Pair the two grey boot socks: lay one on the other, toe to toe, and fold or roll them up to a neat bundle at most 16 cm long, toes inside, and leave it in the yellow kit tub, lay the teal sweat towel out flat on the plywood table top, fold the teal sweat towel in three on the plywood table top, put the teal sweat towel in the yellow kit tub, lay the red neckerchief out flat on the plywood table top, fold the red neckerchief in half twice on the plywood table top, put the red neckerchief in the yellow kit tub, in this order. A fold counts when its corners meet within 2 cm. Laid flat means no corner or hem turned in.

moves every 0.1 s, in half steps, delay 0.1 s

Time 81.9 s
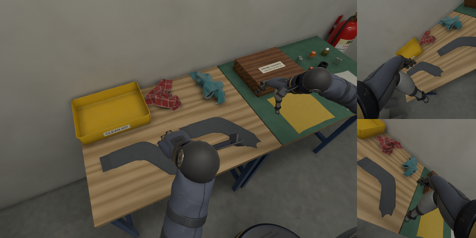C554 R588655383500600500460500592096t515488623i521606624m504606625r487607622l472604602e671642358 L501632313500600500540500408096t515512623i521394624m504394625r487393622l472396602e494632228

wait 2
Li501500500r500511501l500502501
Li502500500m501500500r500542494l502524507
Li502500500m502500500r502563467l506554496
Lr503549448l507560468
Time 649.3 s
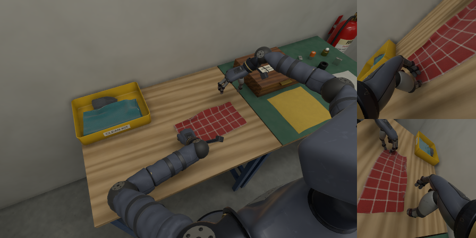C554 R564687429496600500400496493072t515504624i524590626m506590625r490541566l479539560e639632374 L510715371495599514534515407014t514467624i523439625m506439625r490460566l479461560e456661293

hold
L498508501
hold
Lt503501501
L499508498
L500508494
L501508488
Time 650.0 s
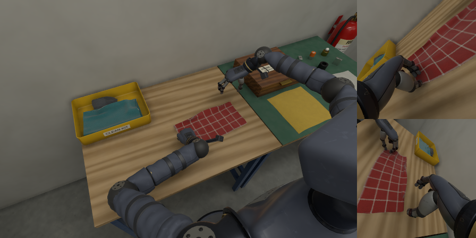C554 R564687429496600500400496493072t515504624i524590626m506590625r490541566l479539560e639632374 L510715371495599514534515407013t515467624i523439625m506439625r490460566l479461560e456661293

L501508482
L501506480t502505501
L501502480t501506501
L502494486t500507501
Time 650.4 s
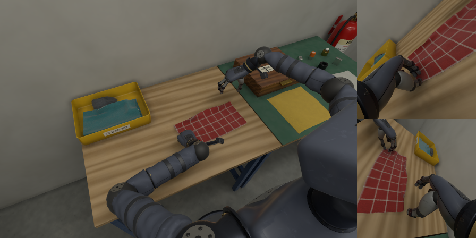C554 R564687429496600500400496493072t515504624i524590626m506590625r490541566l479539560e639632374 L510715368495599514534515407011t517465624i523439625m506439625r490460566l479461560e455661291

L500484492t499506501
L500468498t498503500
R498500500 L502456500500504500500t498503500i500496500m500495500e489478510
R493502496500498500500 L507456504500510502500t499510499i500487500m500487500
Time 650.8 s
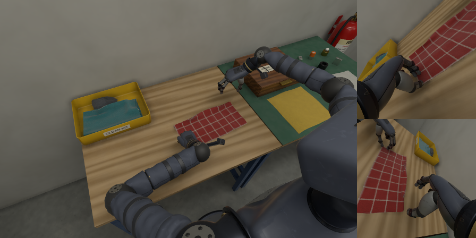C554 R564687429496600500400496493072t515504624i524590626m506590625r490541566l479539560e639632374 L511711367495599514534515407018t516471625i523438625m506438625r490460566l479461560e453659292

R487506493500494500500 L513464507500516502500t499518500i500482500m500480500
R480508489500492500500 L520476511498526500500t500523500i500477500m500477500
R474510487500490500500 L523484514498532501500i500483500
R472510487500490500500 L527488517498536501500
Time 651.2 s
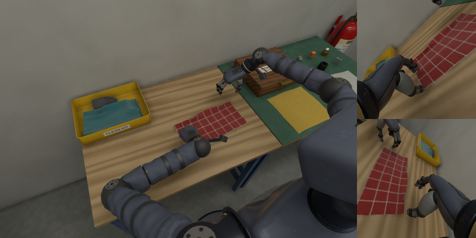C554 R560688428496600499401496488072t515504624i524590626m506590625r490541566l479539560e636633375 L514704369496599514520514403062t515492625i524415626m507415626r490460566l479461560e452655294

R474512487500490500500 L529490518496538501500
R473510485500490500500 L529490518496536499500e494470517
R473510485500490500500 L527490515498536500500
R472510487500490500500 L527490515498536501500
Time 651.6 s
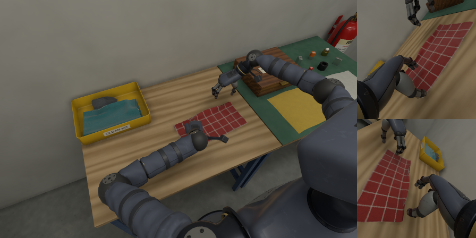C554 R555690425496600499402496481072t515504624i524590626m506590625r490541566l479539560e631635375 L520702372499599512493512401072t515497625i524410625m507410625r490460566l479461560e451649298

R472512487500490500500 L527492515498536501500
R473512485500490500500 L530492518496536499500
R475512485500490500500 L530496518496536499500
R475514485500490500500 L530500518498536501500
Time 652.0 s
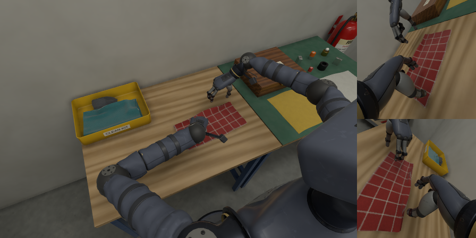C554 R549693422496600499404496473072t515504624i524590626m506590625r490541566l479539560e626637376 L526700376501600509466509406072t515497625i524410625m507410625r490460566l479461560e452644302

R473518485500492500500 L530504518498538501500e514466533
R473520485500492500500 L532506521498536501500
R473520485500492500500 L532508521498536500500
R473520485500492500500 L532510519496536499500
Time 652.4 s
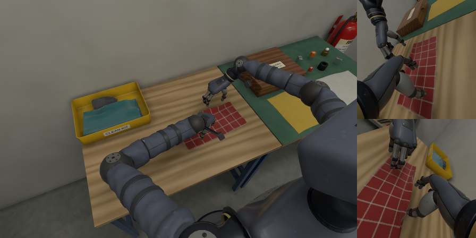C554 R543697418497600498406496467072t515504624i524590626m506590625r490541566l479539560e621639376 L533701380502600507442507419072t515497625i524410625m507410625r490460566l479461560e456638310

R475518485502492500500 L532508521496536501500
R473520485502492500500 L532508521498536501500
R474520487500492500500e471502501 L532508521498536501500
R475520485500492500500 L532508519498534501500
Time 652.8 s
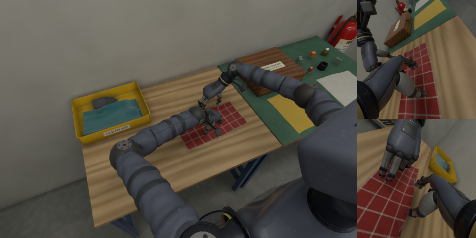C554 R537701415496600499408496461072t515504624i524590626m506590625r490541566l479539560e615641376 L540703384503600504423505437072t515497625i524410625m507410625r490460566l479461560e464635317

R476516488500492500500 L531508516498532500500
R482512489500494500500 L522506512498526500500
R487506493500496500500 L515502508500518500500
R495504497 L507502504
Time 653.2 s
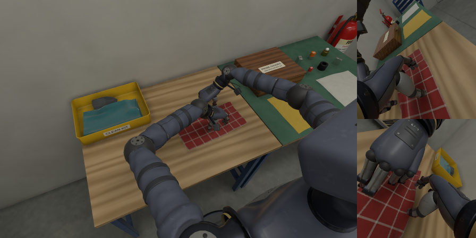C554 R533704413497600498410496457072t515504624i524590626m506590625r490541566l479539560e611642375 L546705388503600501411503454072t515497625i524410625m507410625r490460566l479461560e471639320

hold
hold
hold
R500506500 L500506500
R500516500 L500516500
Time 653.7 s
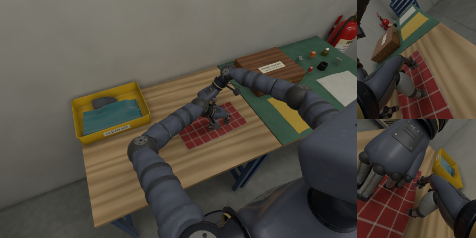C554 R533705413497600498410496456072t515504624i524590626m506590625r490541566l479539560e611642375 L546705388503600502410504456072t515497625i524410625m507410625r490460566l479461560e472639321

R499528498 L500528498
R498536500 L500536498e508514500
R500540500 L500540500
R502538500 L498538501
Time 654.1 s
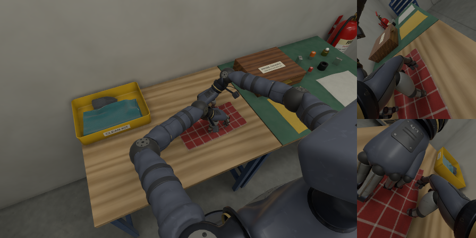C554 R533711413497600498410496456072t515504624i524590626m506590625r490541566l479539560e608645374 L546711388503600501410504456072t515497625i524410625m507410625r490460566l479461560e474643320

R500530500 L500530500
R500520500 L500520500
R500514498 L499514498
Rt500501501 Lt500498500
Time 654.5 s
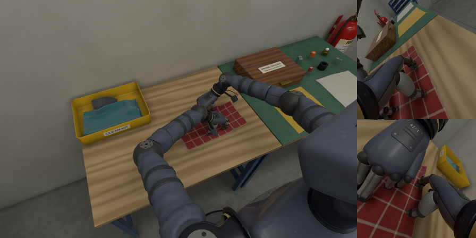C554 R532716413497600499410497456073t514503624i524590626m506590625r490541566l479539560e606647373 L546715388503600502410503456073t514498624i524410625m507410625r490460566l479461560e475645320

Rt501508501i500496500m500495500 Lt501495500i500505500m500505500
Rt501507501
Rt501506500i500496500m500495500 Lt501494500i500505500m500505500
Ri500496500m500495500 Lt501493500i500505500m500505500
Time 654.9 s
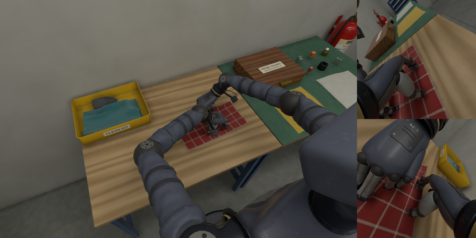C554 R533716413498600499410498456068t514503624i523587626m506586625r490541566l479539560e606647373 L546716388502600502410503456068t514498624i524414625m507414625r490460566l479461560e475645320

Rt501506500i500496500m500495500 Li500505500m500505500
Rt501507500i500495500m500495500 Lt501492501i500505500m500505500
Ri500495500m500495500 L500512500t501492501i500505500m500505500
Rt500508501i500495500m500495500 Li500505500m500505500
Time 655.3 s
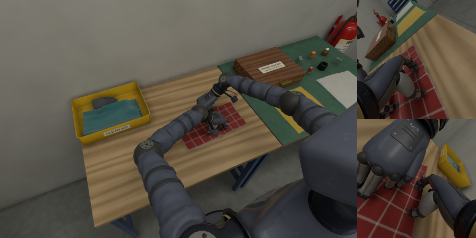C554 R533716413498600500410498456062t515504624i523581626m506580625r490541566l479539560e606647373 L546716388502600502410503456062t514496624i524420625m506420625r490460566l479461560e475645320

Rt500508501i500495500m501495500 Lt501493500i500505500m500505500
Ri500495500m501495500 Li500505500m500505500
Rt501507500i500495500m500495500 Lt501493500i500505500m500505500
Ri500495500m500495500 Lt501493501i500505500m500505500
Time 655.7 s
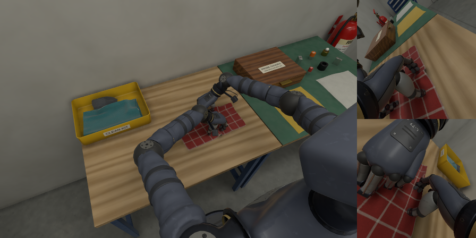C554 R533716413498600499410498456055t514505624i523575626m507574625r490541566l479539560e606647373 L546716388502600502410503456054t514495624i524425625m506426625r490460566l479461560e475645320

Ri500494500m500495500 Lt501492501i500505500m500505500
Rt500507500i500494500m500495500 Li500505500m500505500
Rt500508501i500494500m500495500 Lt501493500i500505500m500505500
Ri500494500m500495500 Li500505500m500506500
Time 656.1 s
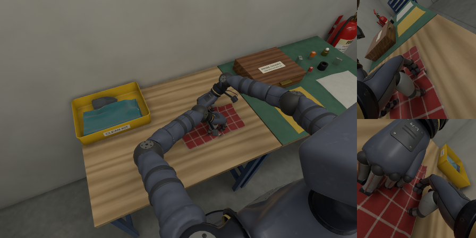C554 R533716413498600499410498456046t514506624i524568626m506567625r490541566l479539560e606647373 L546716388502600502410503456047t514493624i524431626m506432626r490460566l479461560e475645320

Rt501508500i500494500m500495500 Li500505500m500506500
Rt501507500i500494500m500495500 Lt501492500i500506500m500506500
Rt501507500i500494500m500495500 Lt501492500i500506500m500506500
Rt500509500i500493500m500495500 Li500506500m500506500
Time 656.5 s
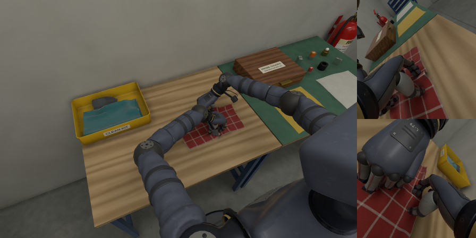C554 R533716413498600499410498456038t515508624i524561626m506561625r490541566l479539560e606647373 L546716388502600502410503456037t514490624i524438626m506439626r490460566l479461560e475645320

Ri500493499m500495500 Lt501492500i500506499m500506499
Rt500509500i500493499m500495500 Lt501492500i500506499m500506499
Rt500509500i500494500m500495500 Lt501491500i500505500m500506500
Rt501509500i500495500m500494500 Lm500505500
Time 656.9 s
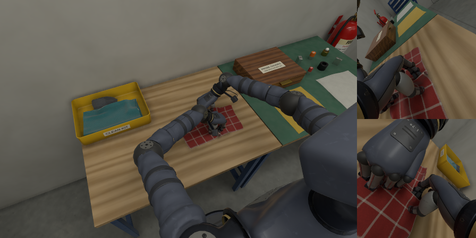C554 R533716413497600499410497456026t514512624i524553625m506555626r490541566l479539560e606647373 L546716388502600502410503456026t513487624i524445625m507446625r490460566l479461560e475645320

Rt501510500i500494499m500494500 Lt502491500i500504500m500505500
Rt501510500m500494500 Lt501491500i500505500m500505500
Rt500510500 Lt501490500i500505499
Ri499499500m500498499 Lt501490500i500504499
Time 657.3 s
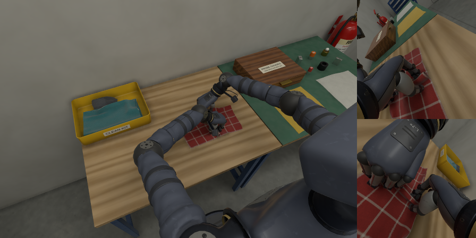C554 R533715413497600499410497456014t515518625i524547625m507548626r490541566l479539560e606647373 L546715388502600502410503456015t514481625i524450625m507452626r490460566l479461560e475645320

Rt501513498i498496499m499496498r500500498l500500498 Lt502489500
Rt502519496i497493497m499494496r500500497 Lt502488500
Rt502519496m499494497l501500497 Lt502487499
Rr500500497 Lt501487499
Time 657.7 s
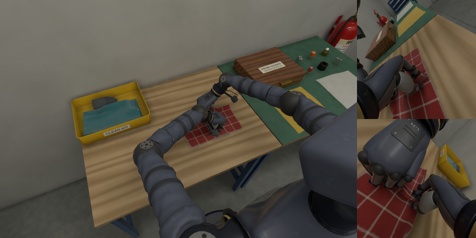C554 R533716413497600499410497456001t515528624i522544624m506544624r490541564l478539558e606647373 L546715388502600502410503456007t514475625i524453624m507453626r490460566l479461560e475645320

Rm499496498r500500497l501501498 Lt501488499
Rl501501498 Lt502491498i499499500m499502499
Rr500500497l500500498 Lt502486496i499503499m499504497r500499498l500500498
Rl500500498 Lt503481494i498506498m499507496r500500497
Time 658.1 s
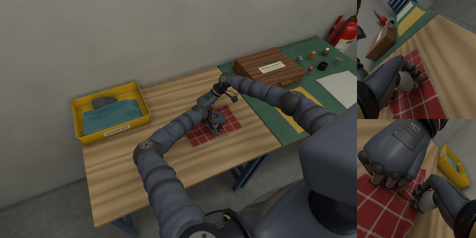C554 R533716413497600499410497456001t515528624i522544624m505544624r490541561l479540555e606647373 L546715388502600502410503456002t514470625i523453624m506453626r490460566l479461560e475645320

Rr500501497l500500498 Lt503480494r500500497l501500497
Rl500501498 Lr500500497
Rr499501498 Lr500500497l501499498
Rl500501499 Lr500500497l501499498
Rr499501499l500501499 Lr500500497l500500498
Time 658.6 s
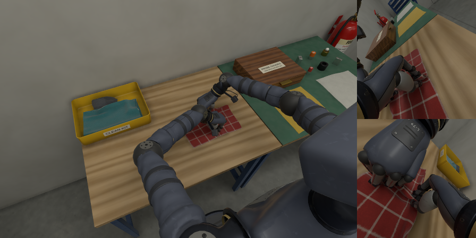C554 R533716413497600499410497456001t515528624i522545624m505544624r490542557l478541552e606647373 L546715388503600502410503456000t514469625i523454624m507454625r490460560l479460555e475645320

Ll500500498
Rr500502499 Lr500499497l500500498
Ll500499498
L500516500l500499498
Lr499499499
Ll500499499
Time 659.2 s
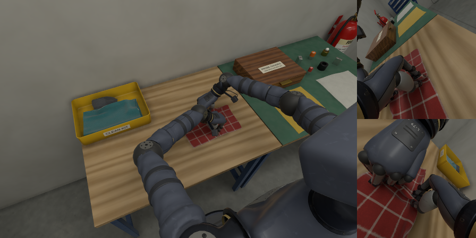C554 R533716413497600499410497456001t515528624i522545624m505544624r490543556l478542551e606647373 L546715388503600502410503456000t514469625i523454624m507454625r490458556l478458551e475645320

Lr499499499
R500514500 Lr500498499
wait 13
R500506500
R500500500
R501496502t501509498i500501500m501502499r500499502l500499501
R505494503t500503500i502515503m501514501r500498505l500499503
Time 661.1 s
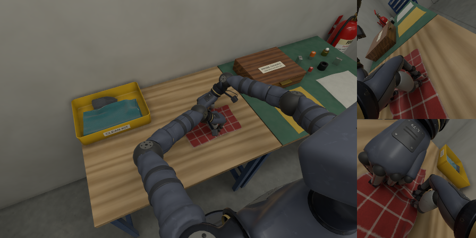C554 R532715412497600499410497456000t515529624i523545624m505544624r490543556l478542551e607647373 L546715388503600502410503456000t514469625i523454624m507454625r490457556l478458551e475645320

R505494503t500498501i502518502m501518501r500496507l501497506
R505498505t499495501i501517501m500516501r500498507l501498507
R503500505m500511501
Rm500505500r500500502l500500502
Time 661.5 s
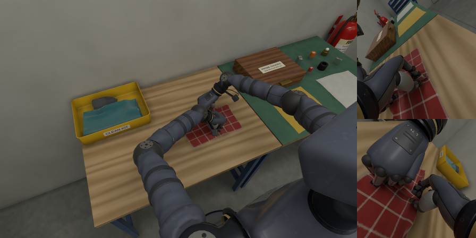C554 R534714413497600499410496456020t515528624i524564626m506563625r490540564l479539558e607647373 L546715388503600502410503456000t514469625i523454624m507454625r490457556l478458551e475645320

Rm500502500r500500502l500500501
Rr500500501
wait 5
R501504504
hold
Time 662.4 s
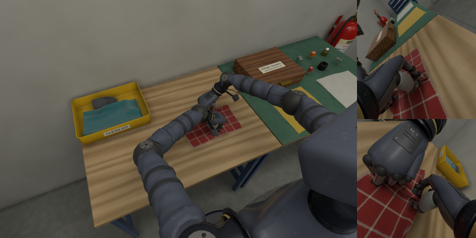C554 R534714413497600499410496456024t515527624i524566626m506566625r490540566l479539560e607647373 L546715388503600502410503456000t514469625i523454624m507454625r490457556l478458551e475645320

hold
hold
R498504501500500498500
R494506499
R494510499501500496500
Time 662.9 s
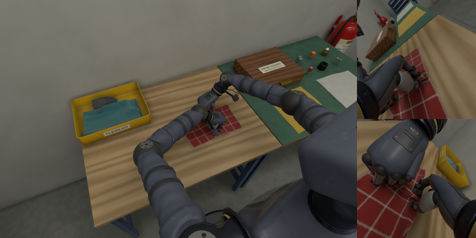C554 R533715413498600499410497456024t515527624i524566626m506566625r490540566l479539560e607647373 L546715388503600502410503456000t514469625i523454624m507454625r490457556l478458551e475645320

R496514499
R496514501
R498514500t500501500
R500516500500500500500i499501499
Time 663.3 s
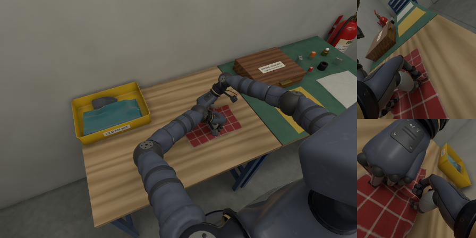C554 R532716412499600500410499456025t515526625i524566626m506566625r490540566l479539560e605647373 L546715388503600502410503456000t514469625i523454624m507454625r490457556l478458551e475645320

Rt500505500i499494500m500496500
Rt500506500i500495500m500495500
R498516500t500501500i500495500m500495500
Ri500494500m500495500
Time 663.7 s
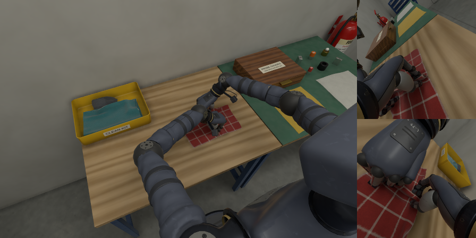C554 R532716412499600500410499457019t515527625i524561626m506562625r490540566l479539560e606647373 L546715388503600502410503456000t514469625i523454624m507454625r490457556l478458551e475645320

R498516500i500494500m500495500
R498516500i500494500m500495500
Ri500493500m500495500
R500518500i500493500m500495500
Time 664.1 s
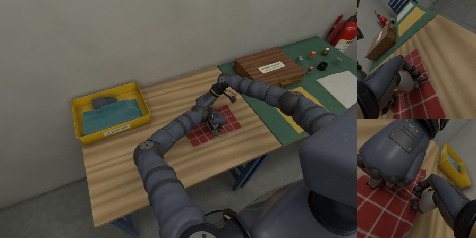C554 R531716412499600500410499457015t515525625i524554626m506555625r490540566l479539560e605647373 L546715388503600502410504456000t514469625i523454624m507454625r490457556l478458551e475645320

Ri500492498m500495500
R502518500m500495500
Rm500495500
Rt500507499i499500500m500499499
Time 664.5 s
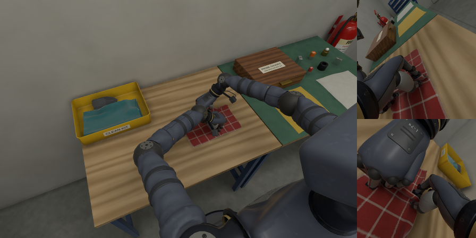C554 R531716412499600500410499457008t515525625i524547624m506549625r490540566l479539560e605647373 L546715388503600502410503456000t514469625i523454624m507454625r490457556l478458551e475645320

Rt501513498i499498500m499497498r500501498l500501498
Rt501518496i498495498m499495497r500500497l501500497
Rt501516496r500500497l501501497
Rt501516496i498494498m500494498r500500497l501501497
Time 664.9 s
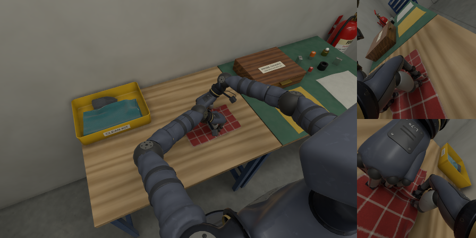C554 R531716412499600500410499457002t515530624i523545624m506547624r490540563l479539557e605647373 L546715388503600502410503456000t514469625i523454624m507454625r490457556l478458551e475645320

R500516500r500500497
R500510500t501517495r500500497l500500498
R502502500l500500498
R504498501t501513497i499499499m499499498r500501500l501500500
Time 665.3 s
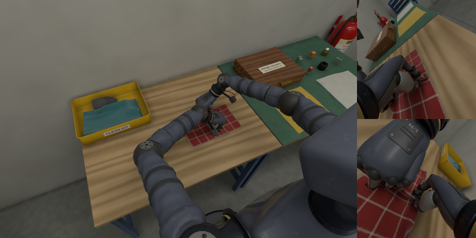C554 R531715412499600500410499456001t515531624i523546624m507547625r490540560l479540554e605647373 L546715388503600502410504456000t514469625i523454624m507454625r490457556l478458551e475645320

R503496503t500506499i501508501m500508500r500500502l500499503
R503498503t500501500i501513501m500513500r500501504l500499504e501492504
Ri501513501m500512501r500501504
R501502504i500509501l500500502
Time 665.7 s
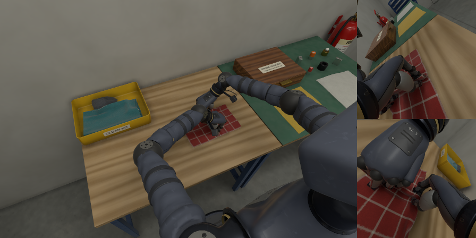C554 R532715412499600500410499456010t515534624i524558625m507559625r490541563l479539558e606646373 L546715388503600502410503456000t514469625i523454624m507454625r490457556l478458551e475645320

R501504504i499503500r500500502l500500502
R501508502
R500512502r500499501
R500514502
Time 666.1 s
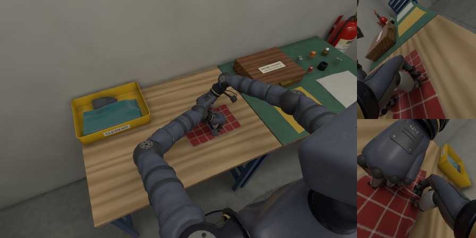C554 R532716412499600500410499456014t515533624i523561625m506562625r490541566l479539559e606646373 L546715388503600502410503456000t514469625i523454624m507454625r490457556l478458551e475645320

R500514502
Rm500499500
Rt500503500i500496500m500496500
R498514500t500504500m500495500
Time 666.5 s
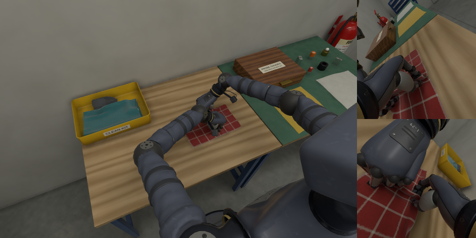C554 R532716412499600500410499457013t515533624i523560625m506560625r490540566l479539559e605646373 L546715388503600502410503456000t514469625i523454624m507454625r490457556l478458551e475645320

R494516499i500495500m500495500
R494516499t500499500i500495500m500495500
R492516498i500495500m500494500
R492516498t500501500i500494500m500494500
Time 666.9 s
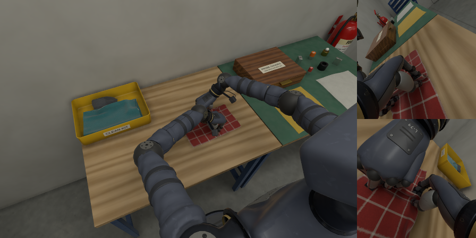C554 R531716412499600500410499457009t515530625i524554626m506554626r490540566l479539559e604646373 L546715388503600502410503456000t514469625i523454624m507454625r490457556l478458551e475645320

R492518498i500494500m500494500
R494518499i500494498m500494499
R494518499t500511498i499497499m499497498
Rt501517496i499496499m499496497r500500497l501500498
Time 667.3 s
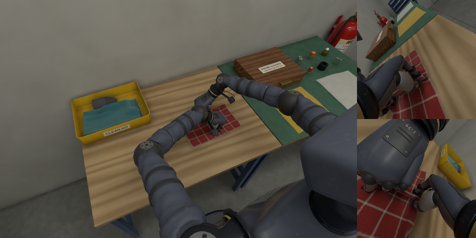C554 R529715411499600500410499457003t515529625i524548625m506547625r490540566l479539559e603646373 L546715388503600502410503456000t514469625i523454624m507454625r490457556l478458551e475645320

Rt501520494i498494498m499495497
Rr500500497l501500497
Rr500500497l501500497
Rt501518495m500494497
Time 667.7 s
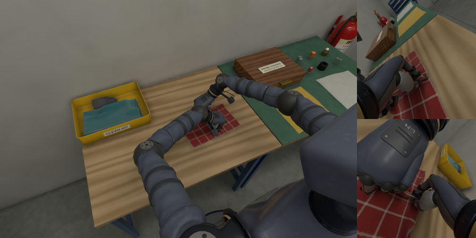C554 R529716411499600500410499457001t515532625i523547625m506548625r490540562l479539556e603646373 L546715388503600502410503456000t514469625i523454624m507454625r490457556l478458551e475645320

Rr500500497l500500498
Rr500500497l500500498
Rt501519494i498494497m499493497l500500498
R500514500r499501498l500501498 L500514500
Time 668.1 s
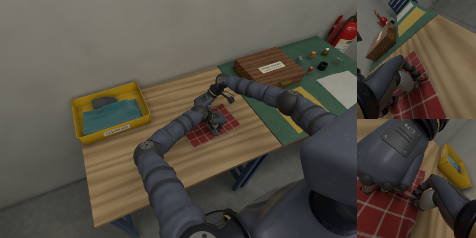C554 R529716411499600500410499457001t515532625i523547625m507548625r491540559l479539553e603646373 L546715388503600502410503456000t514469625i523454624m507454625r490457556l478458551e475645320

R502506500 L502504500498500500500
R504490501498498500500r500501498l500501499 L504490501
R505466503500496500500r500501499l500501499 L505466503498498501500
R509442504500496500500r500501499 L507440504497496503500
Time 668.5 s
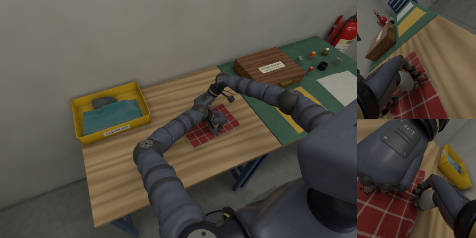C554 R530713412500600500411500455000t516533625i524548625m507548625r490541557l479541552e605645374 L547713389502600501411502455000t514468625i524454624m507453625r490457556l478458551e474643321

R512428503500496500500r499501499l500501499 L512428503499496504500e494448515
R513428505500496500500r500501499 L516426504500496502500e498448516
R516430508r500501499 L518430509e504454516
R522432512500498500500e523462514 L521432514498498501500
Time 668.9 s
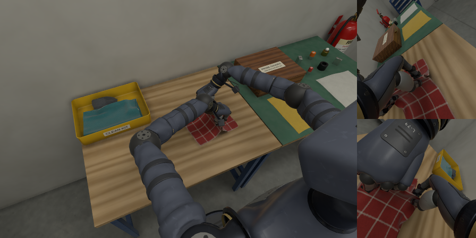C554 R532697413500600500412500453000t516533625i524548625m507548625r490542556l478541551e611638376 L550697390500600500412500453000t514468625i524454624m507453625r490457556l478458551e474632324

R526434513e524462512 L525434515
R531436514 L530434514
R535440517 L535440517
R532450519 L533450517
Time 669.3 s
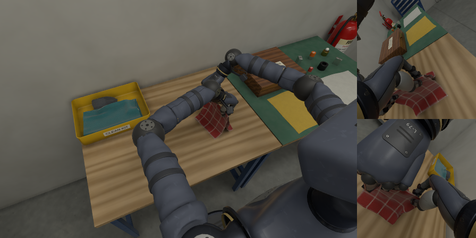C554 R539683416499600500412500453000t516533625i524548625m507548625r490543556l478542551e616631378 L556683393500600500412499453000t514468625i524454624m507453625r490457556l478458551e479625328

R520472511499500498500 L520470511500500498500
R502492500501500496500 L501492502503500497500
R475516485504500493500 L474516487504500493500
R453532476504500491500 L453532476504500491500
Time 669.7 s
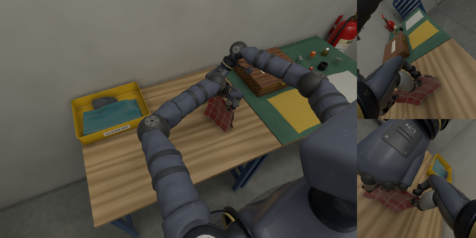C554 R540681417502600501412502453000t516533625i524548625m507548625r490543556l478542551e616629379 L557681394502600501412502453000t514468625i524454624m507453625r490457556l478458551e478625327

R442538469504500491500 L442540469504500491500
R442538469505500489500 L442538469507500489500e433528456
R442538469507500489500 L444538469505500489500
R442538469507500489500e448500495 L442538467505500489500
